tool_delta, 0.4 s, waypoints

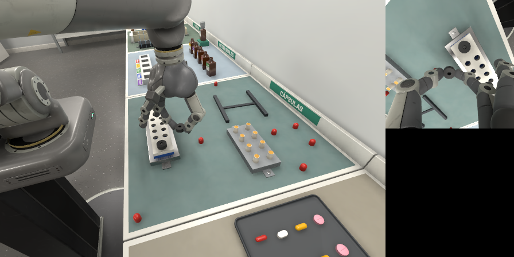R -57 322 397, 0 100 -1, -91 0 41, 20, tips 0 -24 175, 30 101 174, 0 20 177, -30 95 176. Base. Camera 407, -4 65 76, 100 6 0

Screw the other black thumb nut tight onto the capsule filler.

R460569500499499435485t500510496i500497502m500484494r500500500 B500500500
